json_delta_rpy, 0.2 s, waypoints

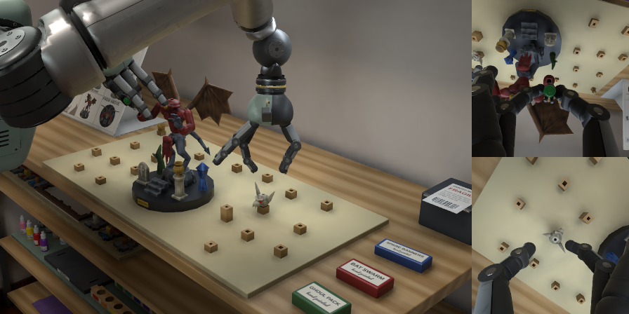R 570 -204 126, -13 -12 -98, -71 71 1, 42, tips 0 -31 145, 23 103 129, 0 29 147, -23 102 129. L 422 66 230, 42 2 -91, -11 99 -3, 11, tips 0 14 145, 23 -78 145, 0 -14 146, -23 -82 144. Base. Camera -264 -1044 638, 61 69 -39, 75 -66 0

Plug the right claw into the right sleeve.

{"right": {"position": {"x": 4.2, "y": 11.6, "z": -31.1}, "rotation": {"roll": -0.3, "pitch": -0.1, "yaw": 0.1}, "thumb": {"thumb_x": 0.0, "thumb_y": 0.3, "thumb_z": -0.1}, "index": {"index_x": 0.0, "index_y": -0.1, "index_z": 0.1}, "middle": {"middle_x": 0.0, "middle_y": 0.1, "middle_z": -0.1}}, "left": {"position": {"x": 3.0, "y": -3.2, "z": -5.7}, "rotation": {"roll": 0.0, "pitch": -1.5, "yaw": 0.1}, "grip": 0.00, "thumb": {"thumb_x": 0.0, "thumb_y": -14.4, "thumb_z": -5.9}, "index": {"index_x": 0.0, "index_y": 0.1, "index_z": 0.1}, "middle": {"middle_x": 0.0, "middle_y": 22.0, "middle_z": -10.0}, "ring": {"ring_x": 0.0, "ring_y": 0.3, "ring_z": 0.2}}, "base": {"forward": 0.1, "left": 0.1, "turn_left": 0.0}}
